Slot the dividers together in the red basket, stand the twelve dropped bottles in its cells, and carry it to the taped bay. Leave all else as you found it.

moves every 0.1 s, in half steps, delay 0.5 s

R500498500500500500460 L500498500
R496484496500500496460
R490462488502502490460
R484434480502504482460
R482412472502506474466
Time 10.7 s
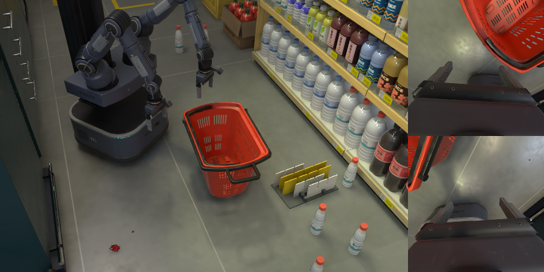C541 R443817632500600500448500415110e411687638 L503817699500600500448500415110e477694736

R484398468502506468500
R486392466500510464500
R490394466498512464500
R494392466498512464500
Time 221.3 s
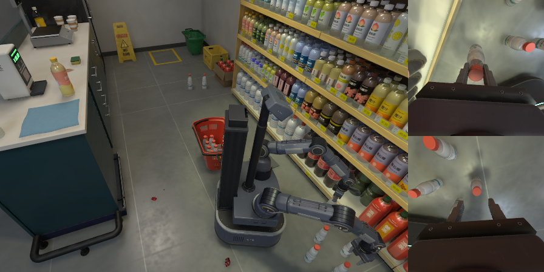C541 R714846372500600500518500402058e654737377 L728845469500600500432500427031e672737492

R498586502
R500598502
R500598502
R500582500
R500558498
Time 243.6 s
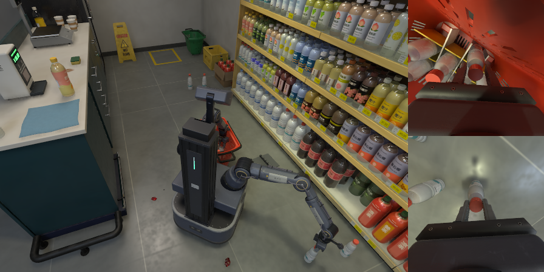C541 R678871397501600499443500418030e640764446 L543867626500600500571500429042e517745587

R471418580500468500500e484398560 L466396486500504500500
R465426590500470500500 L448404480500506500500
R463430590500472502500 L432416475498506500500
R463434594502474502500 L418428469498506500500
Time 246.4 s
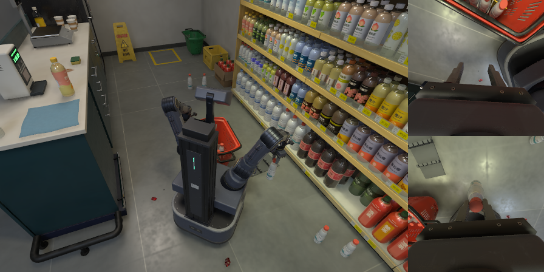C541 R623793516500600499534499406030e585692461 L467800596500600500557500418058e448692538

R433468595502482500500
R433470591502482500500
R431470591502482500500
R431474591500482502500
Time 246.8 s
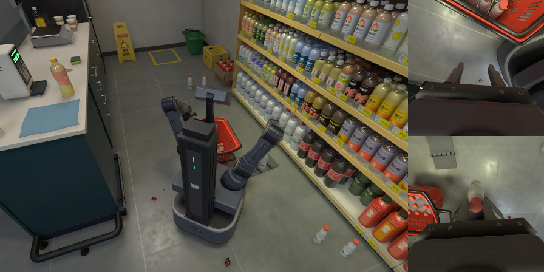C541 R610786536500600500546500411030e589692468 L467800596500600500557500418058e448692538

R431478591500480502500
R429482589500480500500
R425482587502480500500
R421486589502480500500
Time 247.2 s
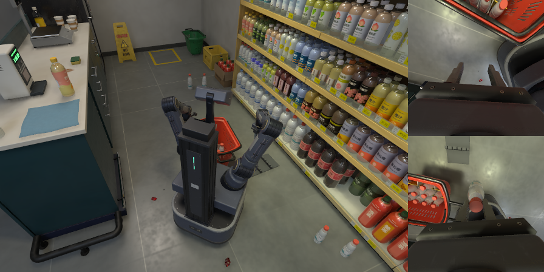C541 R596780555501600500557499418030e591692481 L467800596500600500557500418058e448692538

R423490587502480500500
R421496585502480500500
R419500585502480500500
R417506583500478500500 L500498498
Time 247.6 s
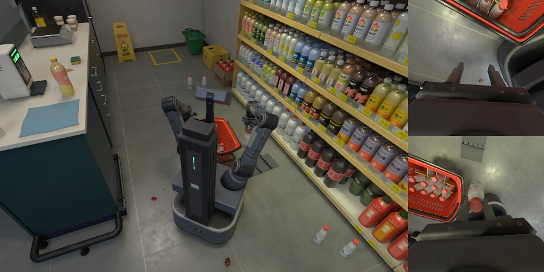C541 R582776574500600499568499427030e590694498 L467800596500600500557500418058e448692538

R419508577500478500500
R435510563502484502500
R450508546502488502500
R474504524
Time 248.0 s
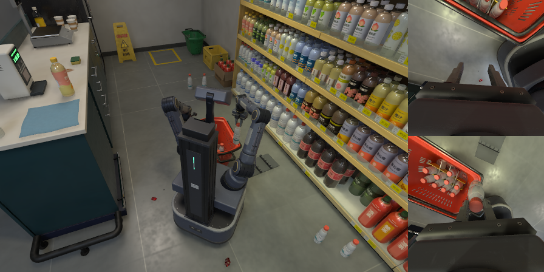C541 R565774592500600500578500437030e584699515 L467800596500600500557500418058e448692538

hold
hold
hold
hold
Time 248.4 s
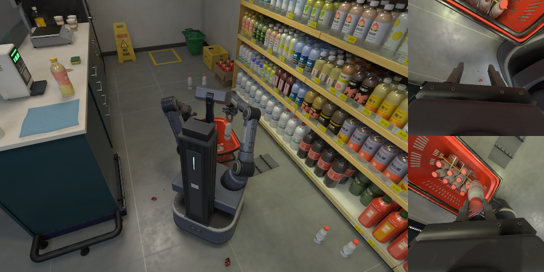C541 R551776606500600499585499447030e574707532 L467800596500600500557500418058e448692537

hold
R502498496
hold
R502496498
hold
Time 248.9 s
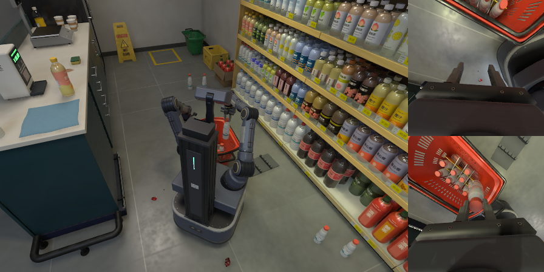C541 R548777609500600500586500450030e572710535 L467800596500600500557500418058e448692537

hold
R500526498
R500556500
R500588500
R500600500
R500610498
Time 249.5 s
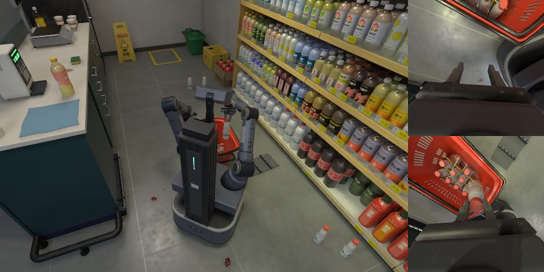C541 R548777609500600500586500450030e572709535 L467800596500600500557500418058e448692538

R502612498
R500610500
R500610498
R500610498 L502498498
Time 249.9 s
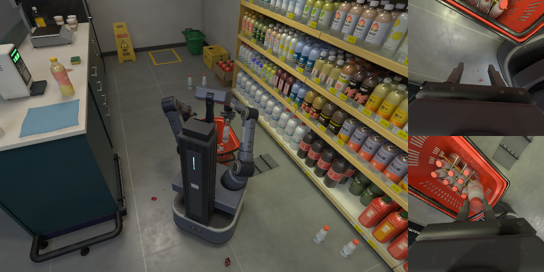C541 R548791609500600500586500450030e572712537 L467800596500600500557500418058e448692538

R502604498
R500592498
R500574498
R500568500
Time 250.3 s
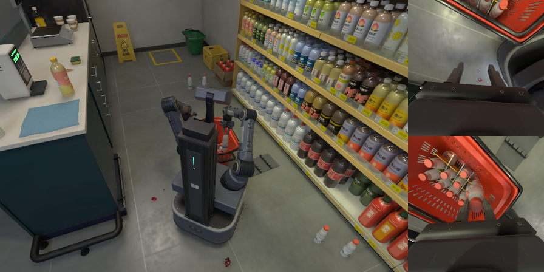C541 R548812609500600500586500450030e572718544 L467800596500600500557500418058e448692537

R502578500e498554528
R502586500e498560528
R500580500e496558524
R500558498
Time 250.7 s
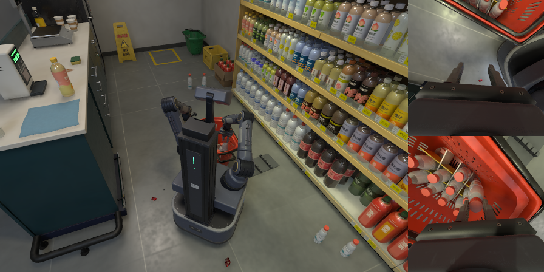C541 R548835609500600500586500450030e571729551 L467800595500600500557500418058e448692537

R500534500502498500512
R500512500
R500502498500500500500
hold
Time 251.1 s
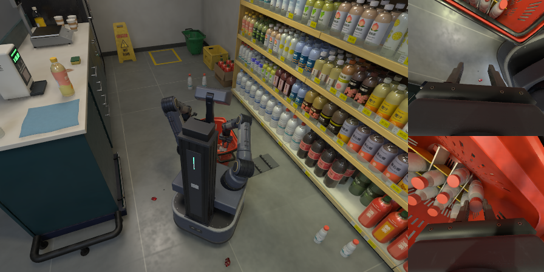C541 R548853609500600500586500450030e570739556 L467800595500600500557500418058e448692537

hold
hold
hold
hold
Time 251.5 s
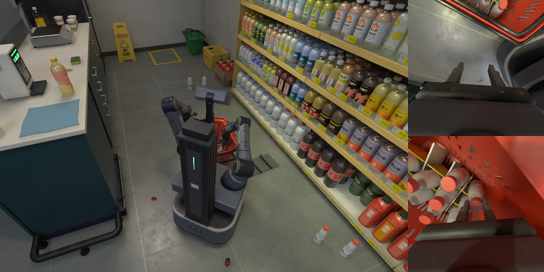C541 R548860609500600500587500450030e569745559 L467800595500600500557500418058e447692537

hold
hold
hold
hold
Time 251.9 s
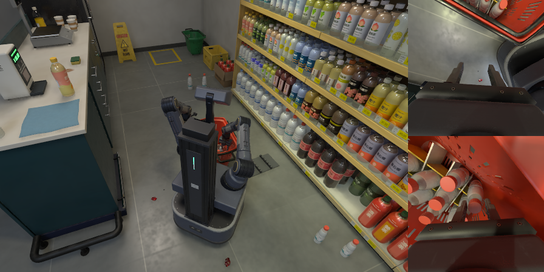C541 R548860609500600500587500450042e569745559 L467800595500600500557500418058e448692537

R500470500 L524502492500504500500
R500438500500500500516 L554506484500508500500
R500406498 L582510475500510500500
R502394494500498500500 L596512471500512500500
R506386484 L606514469500514500500
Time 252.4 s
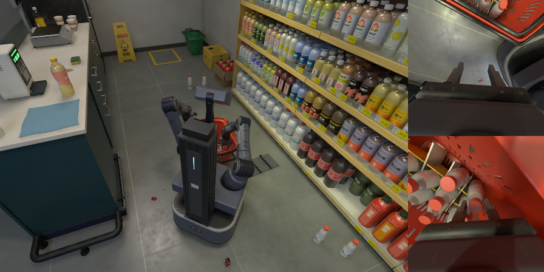C541 R548860609500600500587500450042e569745559 L467800595500600500557500418058e448692537

R512386472500496500500 L608514467500516498500e556494528
R530396458 L608516467500514498500
R548414448498496500500 L606514469500514500500
R570432441 L608514469500514500500
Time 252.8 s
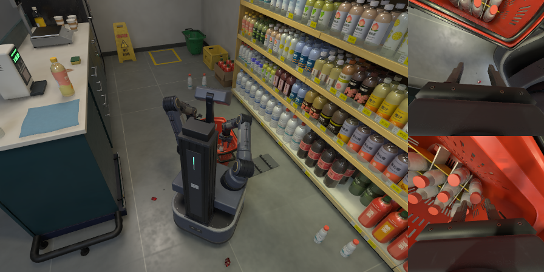C541 R548847609500600500587500450042e570738556 L479802592500600500553500415058e450692539

R583450439500496500500 L608514467500514498500
R594468443 L604514469500514498500
R604478445500498500500e564474441 L608516469500516498500
R606488449498498500500e562484447 L606516469500516498500
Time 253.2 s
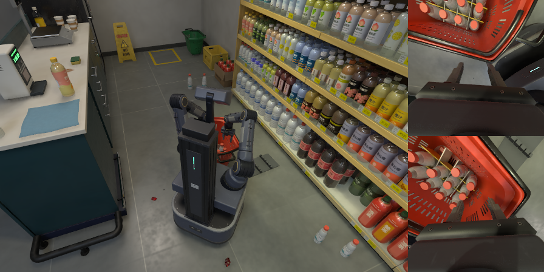C541 R552825603500600501588500452058e574721546 L501805586500600500543500410058e461691545

R608494451e556490450 L608514467500514498500
R608498453500496498500e550494454 L608514469502514500500
R608502455e548496458 L606514469500514500500
R608506457500498500500e544500464 L604514469500514498500
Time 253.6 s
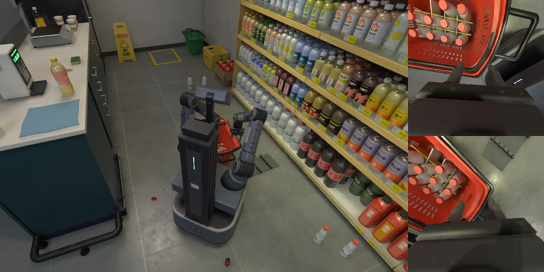C541 R569816591500600501589501454058e585710532 L522808579499600500534500406058e476692550

R602508459500498500500e540504468 L604516469500514498500
R588508463 L606516469500516498500
R560506472 L600514471500514498500
R534504484 L584512475500512498500
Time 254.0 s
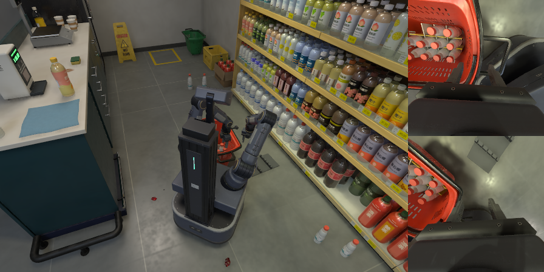C541 R591815581500600500590500456058e597707521 L545812573499600500524501403058e493696551

L562508481500508498500
L532504490
hold
L500498500
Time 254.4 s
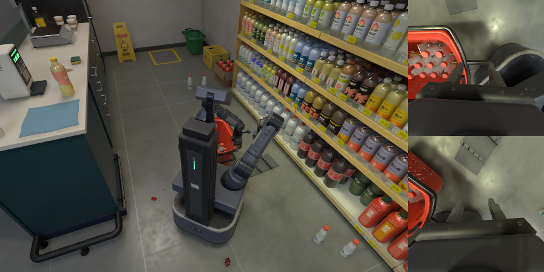C541 R611817573500600500590500457058e605707513 L566815567500600500513500401058e510702550

hold
hold
hold
R498498500
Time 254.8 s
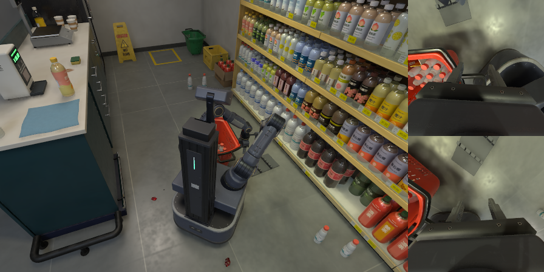C541 R614817572500600500590500457058e606708512 L577817563500600500509500400058e519708549

R496498500 L496498502
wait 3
B500499501
B499492508
B498478521
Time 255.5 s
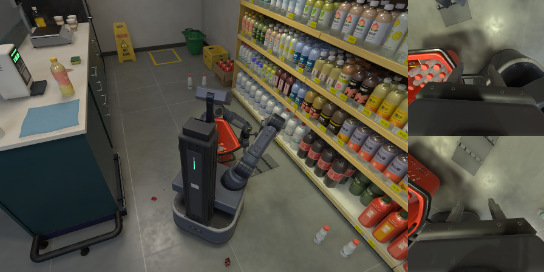C541 R613817572500600500590500457058e606708512 L577817564500600500509500400058e519708550

R500498500 B497463536
L502500498 B496450548
B495443555
B495440557
B496443555
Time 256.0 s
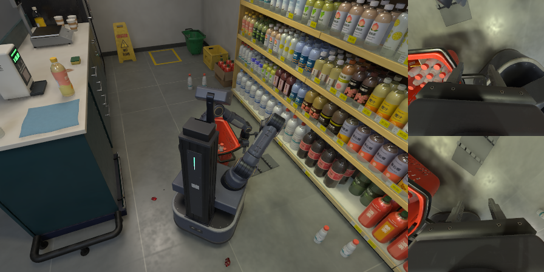C541 R613817572500600500591500458058e607708512 L577817564501600500510500400058e519708549

B497450548
B497463535
B498479521
B499491507
